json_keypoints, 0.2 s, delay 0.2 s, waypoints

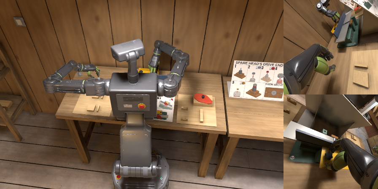R 493 -122 144, 4 -1 -100, -91 42 -4, 45, tips 15 15 124, 24 77 125, 6 74 125, -10 40 66, -22 39 60. L 402 352 168, 13 -23 -97, -48 84 -26, 24, tips 15 -27 124, 21 -66 126, 5 -66 125, -13 -67 121, -27 -68 110. Base. Camera -1079 -141 1501, 69 6 -72, 5 -100 -3
{"right": {"points": [487.8, -120.5, 264.1, 522.3, -135.9, 145.6, 463.1, -108.4, 142.8], "thumb": [15.1, 15.5, 124.2], "index": [24.1, 77.3, 125.4], "middle": [5.7, 74.1, 124.6], "ring": [-10.0, 40.1, 65.9], "little": [-21.6, 38.8, 59.5]}, "left": {"points": [386.8, 379.0, 283.5, 391.5, 370.2, 161.9, 412.6, 333.4, 173.4], "thumb": [15.2, -27.1, 123.8], "index": [20.9, -66.2, 125.7], "middle": [4.5, -65.8, 124.8], "ring": [-12.7, -66.7, 121.3], "little": [-27.3, -68.4, 109.5]}, "base": [0.0, 0.0, 0.000]}

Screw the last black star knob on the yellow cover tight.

{"right": {"points": [485.2, -120.8, 261.8, 514.3, -134.3, 143.4, 467.9, -113.1, 140.6], "thumb": [15.2, 23.3, 124.2], "index": [24.2, 68.5, 125.4], "middle": [6.0, 67.6, 124.9], "ring": [-10.0, 40.0, 65.5], "little": [-21.4, 38.8, 59.7]}, "left": {"points": [386.2, 379.2, 283.6, 390.8, 370.9, 161.9, 412.4, 333.2, 173.6], "thumb": [15.2, -27.2, 123.8], "middle": [4.5, -65.9, 124.8], "ring": [-12.8, -66.3, 121.2], "little": [-27.4, -68.5, 109.5]}, "base": [-0.1, 0.0, 0.000]}
